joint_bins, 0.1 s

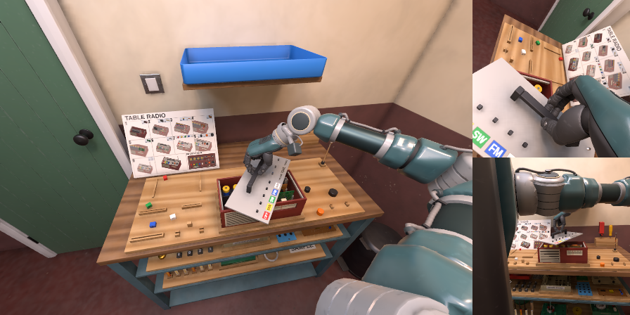R joints 119 89 -116 112 107 -59 -27, 451 -320 221, 0 1 -100, 71 71 0, 7, tips 17 37 123, 21 61 125, 5 58 124, -9 41 57, -21 41 52. Torso joints 719. Base. Head -31 40. Camera 125 -49 631, 66 -39 -64, -51 -86 0

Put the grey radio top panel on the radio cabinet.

127 131 131 134 109 129 160 0 127 127 129 128 128 129 128 129 129 127 129 128 128 128 128 128 128 128 128 128 128
